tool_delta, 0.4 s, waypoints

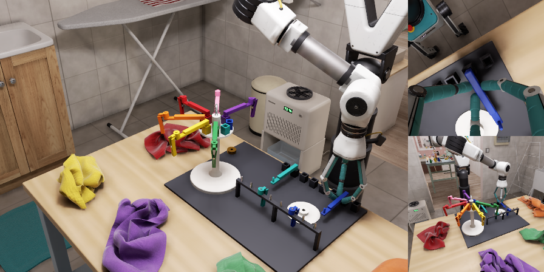R 359 756 880, 0 100 0, -31 0 -95, 12, tips 0 -12 199, 13 7 200, -10 4 198. Base. Camera 803, 0 54 84, 100 0 0

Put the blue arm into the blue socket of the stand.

R500500494498499500488t500504499i494496498m503502500 B500500500
